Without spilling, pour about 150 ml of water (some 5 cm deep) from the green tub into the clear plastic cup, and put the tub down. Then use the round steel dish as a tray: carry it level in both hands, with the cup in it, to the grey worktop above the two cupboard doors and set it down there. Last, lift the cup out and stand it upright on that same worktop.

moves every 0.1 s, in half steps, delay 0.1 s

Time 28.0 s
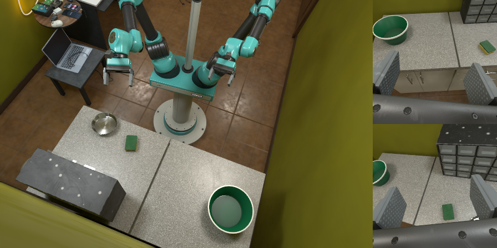C563 R445727407501542409400502500094 L560751436463535414413519545094

hold
R500498498 L504506490504496501500
R498496498 L509514473510492502500
R499496496 L516526450517486505500
R499492494 L524538431525480508500
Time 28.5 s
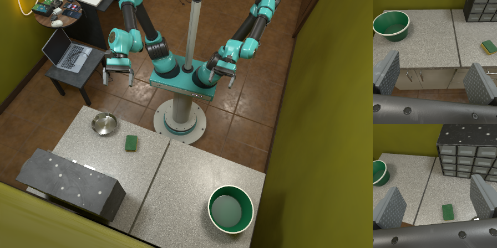C563 R445726407501542409400502501094 L562754431467540415410514542094

R497490491500502500500 L531548414531474509500
R497488491 L536554405533470510497
R498488489 L537556399531468511500
R496486487 L538556397529468511492
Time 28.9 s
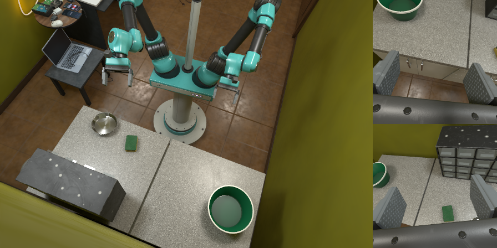C563 R444723404500542409400502501094 L570767407482560422402497520087

R496484485500502502500 L538556397527468511500
R496482485 L536558396525468510495
R496482485 L535556398521468510500
R495480483 L536556396519466509495
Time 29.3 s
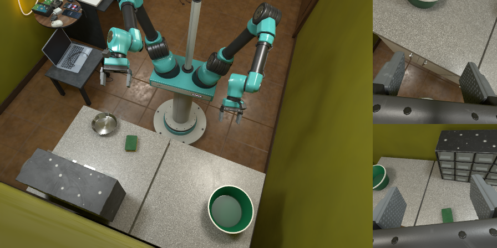C563 R443720401499542409400502502094 L577779387493571430401488498081

R495478481 L536556396517466509500
R495478481 L536556396515466509494
R497478483 L534558394511464510500
R496482485 L533556398509464510495
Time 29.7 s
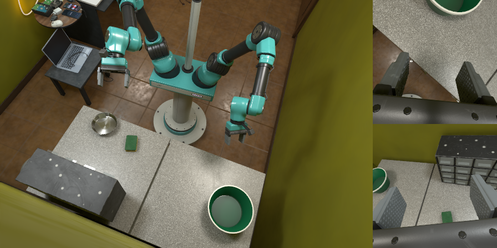C563 R442714397499542409400502502094 L586793362505580440407481468066

R496484485 L534556396507466507500
R498486488500498500500 L535558398505466507495
R498486489 L536560396501466506500
R498488489 L533560398499466506500
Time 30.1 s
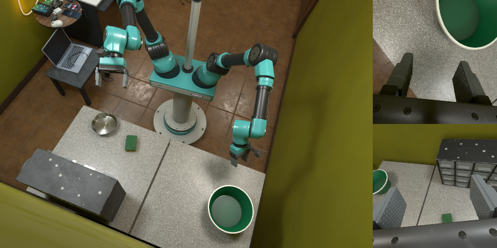C563 R442712395500542409400502501094 L593805342514582445418479447060

R497490491500500498500 L530556408497470506500
R497490491 L528556416497474506500
R497492495500498500500 L521544435497480504500
R499496496 L516536454498488502500
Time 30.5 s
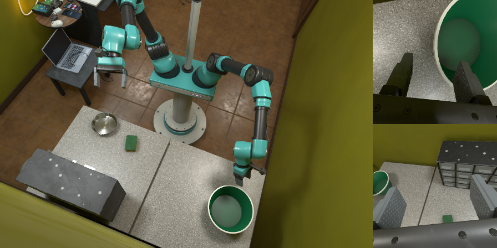C563 R441709393501542409400502500094 L599818323521583448432475432060

R498496498 L508520477496496499500
L504508490
L498498498
hold
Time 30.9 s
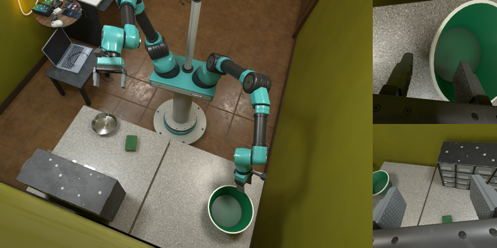C563 R441709393501542409400502500094 L600820321522582447432474431060

hold
hold
L501514492
L505530485
L508542479
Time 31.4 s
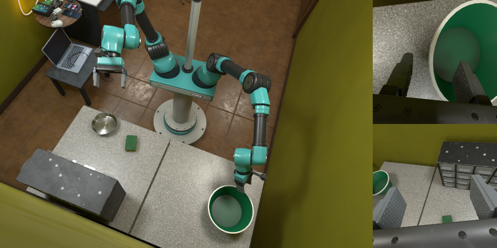C563 R441709393501542409400502500094 L600823320522582447432474432060

L510544475500500500485
L513546472
L513544472500500500479
L508534477
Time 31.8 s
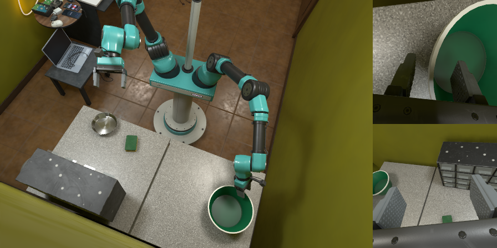C563 R441709393501542409400502500094 L603833314522582447432474431039

L505524485
L503512492
hold
hold
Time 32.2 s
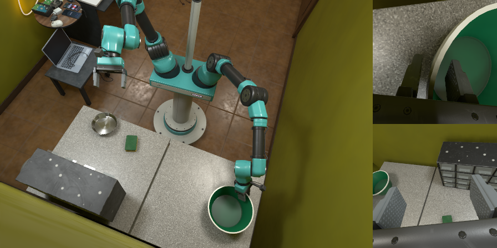C563 R441709393501542409400502500094 L604836312522582447432474431036

L500500500500500500464
hold
hold
hold
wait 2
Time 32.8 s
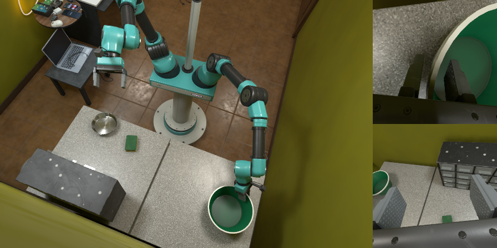C563 R441709393501542409400502500094 L604836312522582447432474431020

hold
hold
hold
hold
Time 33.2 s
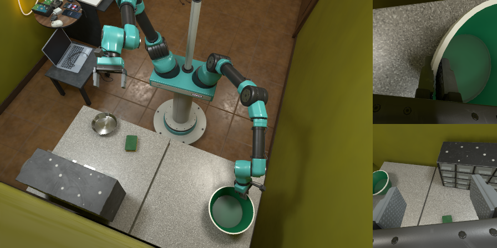C563 R441709393501542409400502500094 L604836312522582447432474432008

L502498500
L502494500
L500488500
L500480500
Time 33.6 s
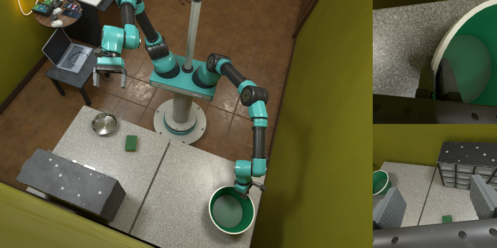C563 R441709393501542409400502500094 L604835312522582447432474432008

L500474500
L498470498
L498468500
L498474500495500503500
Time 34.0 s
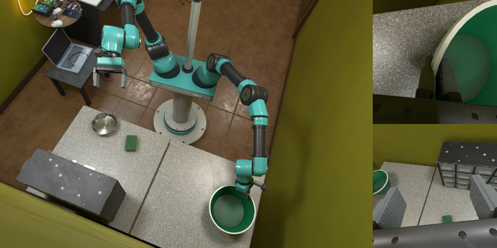C563 R441709393501542409400502500094 L604830312523582448432476431008

L498480500
hold
hold
L500498500
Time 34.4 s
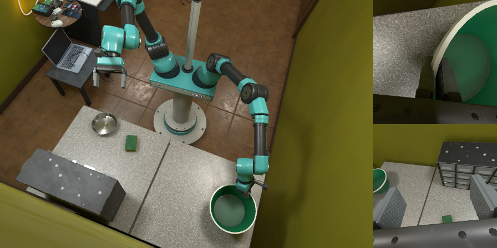C563 R441709393501542409400502500094 L604827312522582447432474431008

hold
hold
L500492500
L500482500497500504500
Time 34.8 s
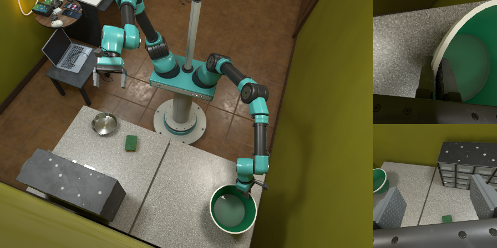C563 R441709393501542409400502500094 L604827312522582447432475431008

L498468500
L496460501497500504500
L491452505497500506500
L487444506495502505500
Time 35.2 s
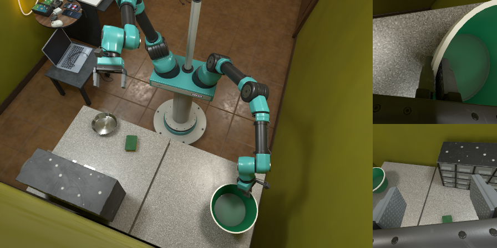C563 R441709393501542409400502500094 L603819312521582447432473432008

L480442511495504503500
L473446518497506504500
L463448524497508504500
L452456531497508504500
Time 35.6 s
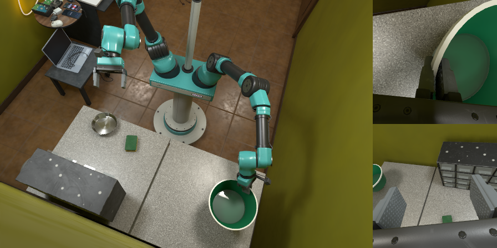C563 R441709393501542409400502500094 L597807316517582445429471435008

L441466537498510502500
L432476541498512502500
L421488548498514502500
L414496553498514502500
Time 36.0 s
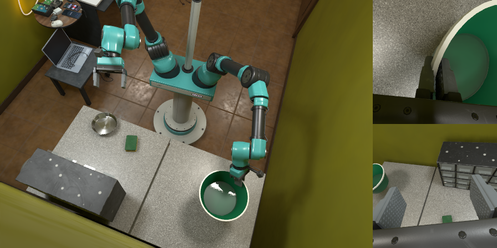C563 R441709393501542409400502500094 L585802324513581443425471441008

L409498558500516502500
L409498558500516502500
L407498558500514502500
L403500559500514502500
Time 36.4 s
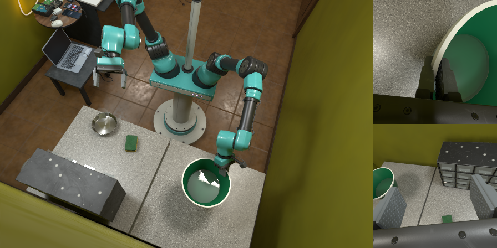C563 R441709393501542409400502500094 L564802336506581442418471450008

L403500559500516502500
L403498559499516504500
L403496559497516504500
L399498558498516502500
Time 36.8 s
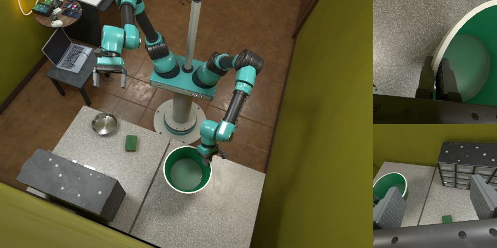C563 R441709393501542409400502500094 L540802351498581442412470462008

L401500559500516502500
L401498559500516502500
L403496557500516500500
L399496558498516498500
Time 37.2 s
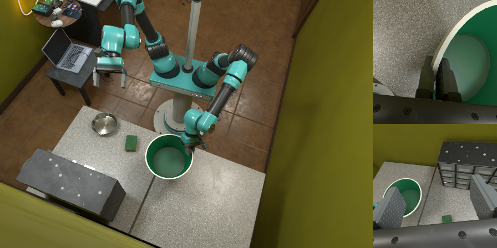C563 R441709393501542409400502500094 L518802364492581442408472473008

L403492557497514495500
L401488557497516493500
L399484558496516489500
L401480557492514485500
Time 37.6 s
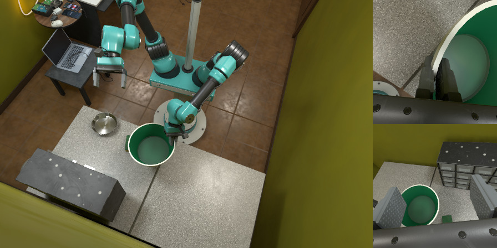C563 R441709392501542409400502500094 L496800376492581442403479484008

L401474559489514480500
L403472557488514478500
L403468557486512475500
L408466554486510473500
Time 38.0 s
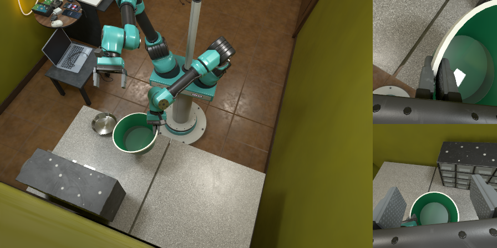C563 R441709393501542409400502500094 L475794389502576435400498495008

L414464551486508475500
L423464548486506477500
L434466542487504482500
L443470537488504484500
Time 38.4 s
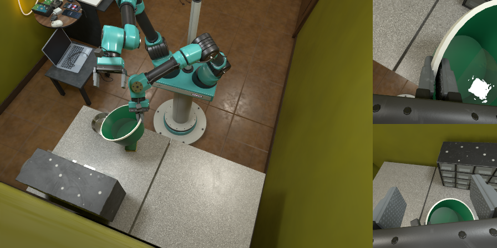C563 R441709393501542409400502500094 L459788398512568428401516499008

L457474529492502488500
L466478523493502493500
L478482512495502495500
L484488510
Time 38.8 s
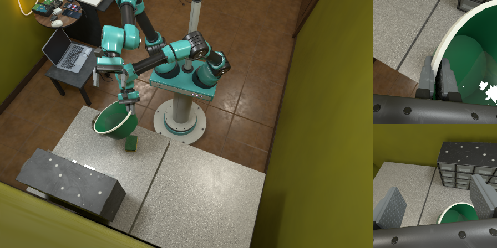C563 R441709393501542409400502500094 L450782404517562424403526499008

L493492505498500500500
L498492502
hold
hold
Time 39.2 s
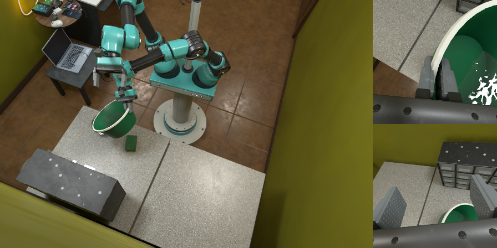C563 R441709393501542409400502500094 L449781405518561423404528499008

hold
hold
hold
hold
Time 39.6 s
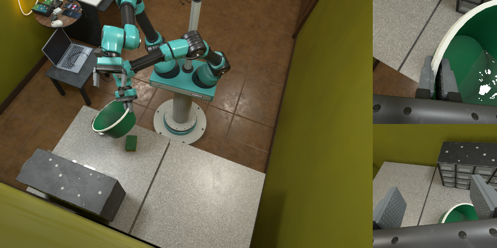C563 R441709393501542409400502500094 L449781405518561423404528499008

hold
hold
L497498504500500500500
L493496505498500498500
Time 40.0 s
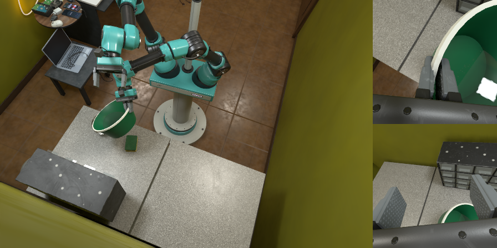C563 R441709393501542409400502500094 L449781405518561423404528499008

L489492506497500495500
L487492508495500493500
L484492512495500493500
L484490512495500493500
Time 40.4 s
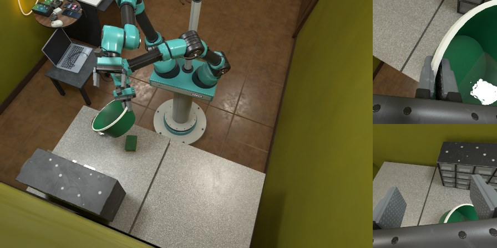C563 R441709393501542409400502500094 L446780407523558421406534498008

L484488510493500493500
L487492508493500493500
L491494507497500495500
L495494505498500498500
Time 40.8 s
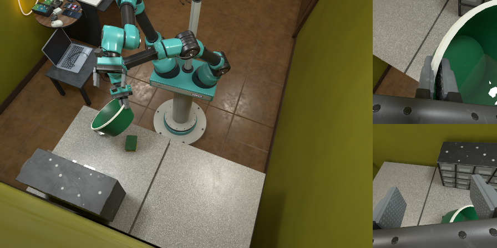C563 R441709393501542409400502500094 L443778408526553419408540497008

L497496504498500500500
hold
hold
hold
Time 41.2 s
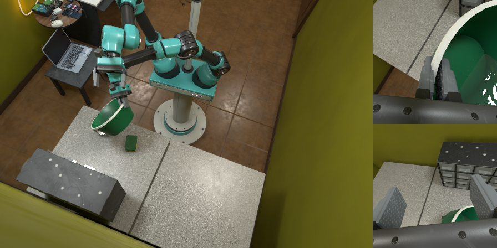C563 R441709393501542409400502500094 L443778409527552419409541496008

hold
L496496501498500498500
L493494503497500495500
L489490506493500493500
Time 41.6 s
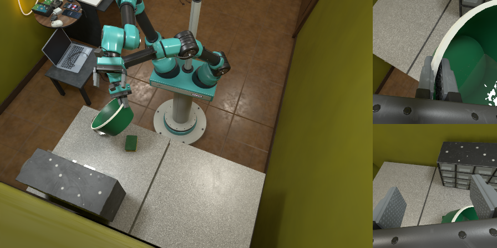C563 R441709393501542409400502500094 L442777409528551419410543496008

L484486510491500490500
L482486511492500488500
L484486510492500488500
L485488508493500491500
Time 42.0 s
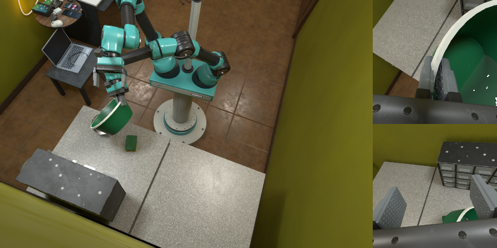C563 R441709393501542409400502500094 L439775411533543416414551493008

L489490506495500493500
L493494505496500497500
L496496501
L498496502498500500500
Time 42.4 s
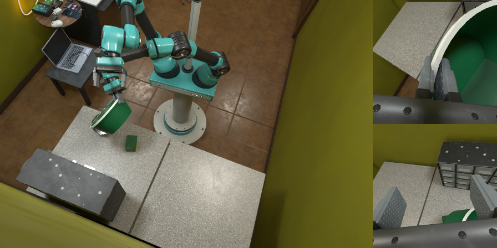C563 R441709393501542409400502500094 L437773412534540415416554492008

L498496502498500498500
L496498501
L496498501498500500500
hold
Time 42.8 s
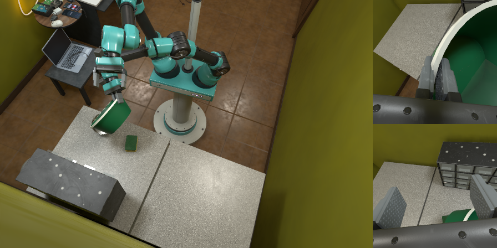C563 R441709393501542409400502500094 L437773412535539415417556491008

L498496502498500498500
L498496502
L495496503498500500500
L498496502496500499500
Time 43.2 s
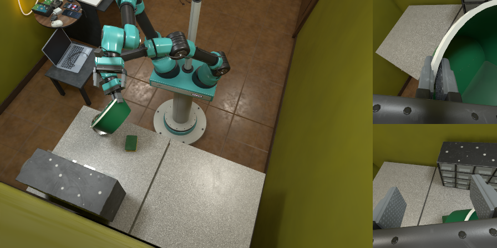C563 R441709393501542409400502500094 L436772413536537414418557491008

L498498502
L496498501498500500500
L495498503498500498500
L497498504
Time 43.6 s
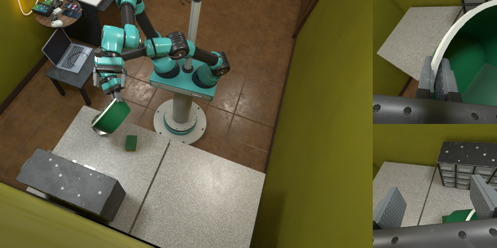C563 R441709393501542409400502500094 L435772413536536414419558490008

L498496502498500500500
L496496501498500498500
hold
L498498502498500500500
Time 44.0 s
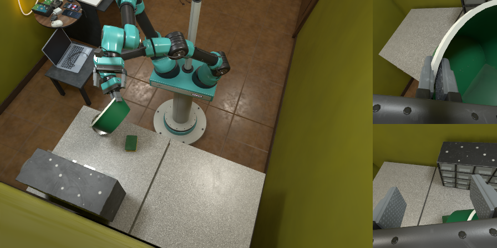C563 R441709393501542409400502500094 L435772414537534414421560490008

L498496502496500499500
L495496503496500497500
L496496501
L496496501498500498500
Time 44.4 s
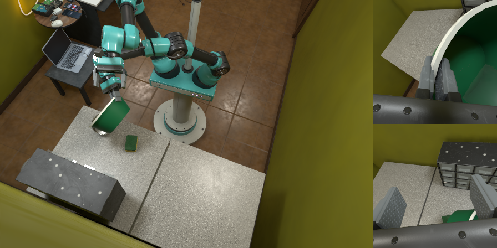C563 R441709393501542409400502500094 L434771414538532413422561489008

L496498501
L495498503498500498500
hold
L495498503498500498500
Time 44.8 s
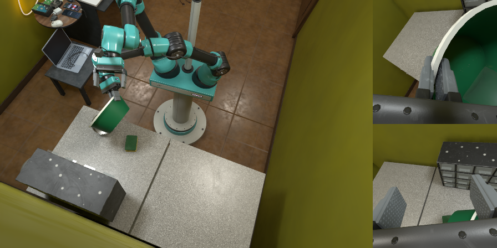C563 R441709393501542409400502500094 L433771414538531413423562488008

L495496503496500497500
L495496503
L498496502498502500500
L502502498502500502500
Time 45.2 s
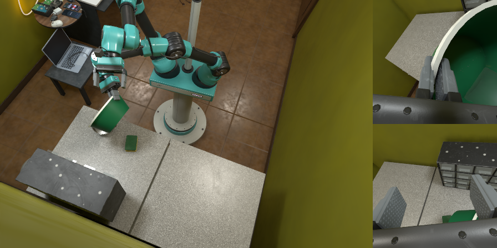C563 R441709393501542409400502500094 L432770415539529413424563487008

L511506494503500509500
L522512488508500515500
L529516485511500520500
L529518483511500520500
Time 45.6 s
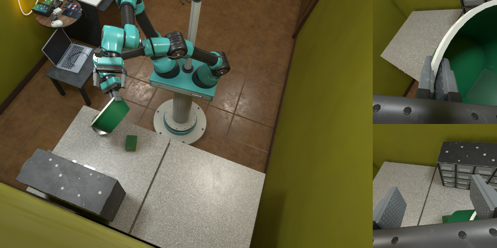C563 R441709393501542409400502500094 L436773412535538414418556491007

L527518484511500520500
L522514488509500518500
L518510491508500513500
L509506495
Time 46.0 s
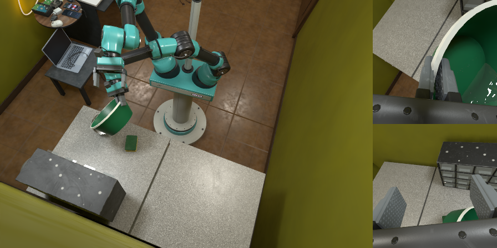C563 R441709393501542409400502500094 L441776410529549418411545495007

hold
hold
L500498500500498502500
hold
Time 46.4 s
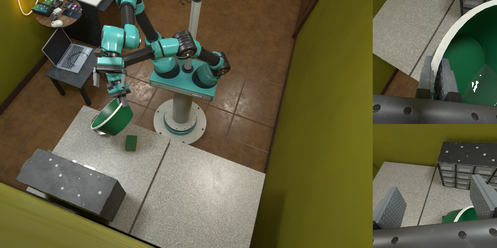C563 R441709393501542409400502500094 L442777409529549418411545495007

hold
hold
hold
hold
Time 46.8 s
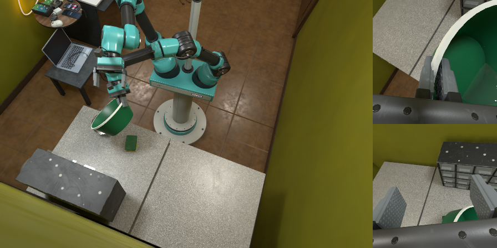C563 R441709393501542409400502500094 L442777409529549418411545495007

hold
hold
hold
hold
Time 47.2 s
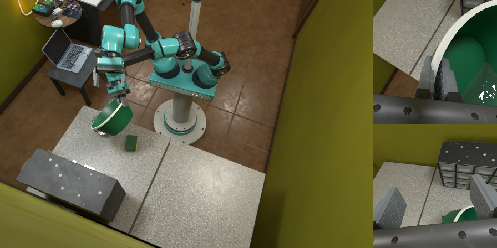C563 R441709393501542409400502500094 L442777409529549418411545495007

hold
hold
hold
hold
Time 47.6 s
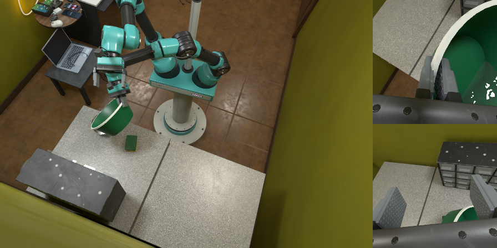C563 R441709393501542409400502500094 L442777409529549418411545495007

hold
hold
hold
hold
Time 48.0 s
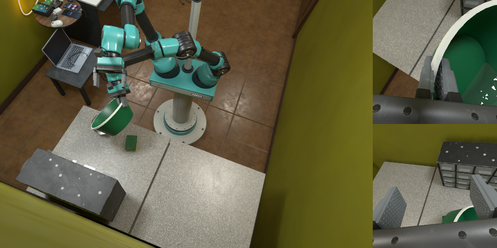C563 R441709393501542409400502500094 L442777409529549418411545495007

hold
hold
hold
hold
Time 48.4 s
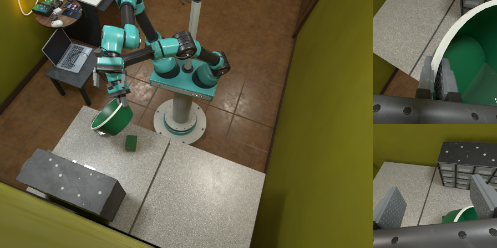C563 R441709393501542409400502500094 L442777409529549418411545495007

hold
hold
hold
hold
